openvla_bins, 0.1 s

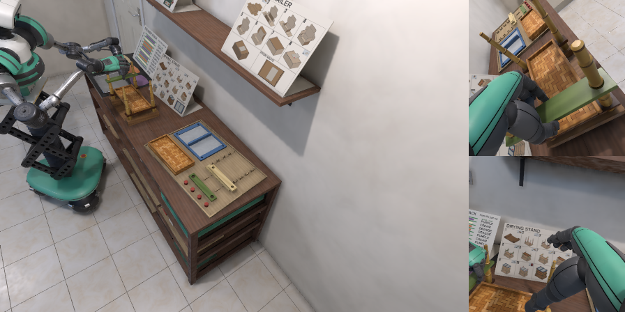R -660 -496 1462, -10 5 99, 81 -58 11, 96, tips 15 -12 123, 21 106 124, 4 106 125, -13 107 122, -28 104 102. L -761 -538 1770, -15 69 71, -63 -62 47, 19, tips 15 -24 124, 14 -70 125, 6 -46 62, -10 -42 56, -22 -41 51. Base. Camera 1191, 12 -68 -72

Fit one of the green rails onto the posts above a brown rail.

128 128 128 128 128 128 255 128 128 128 128 128 128 128 128 128 128 128 128 128 128 128 127 134 134 128 128 128 10 128 128 128 128 128 128 128 128 128 128 128 128 128 128 128 128 128 128
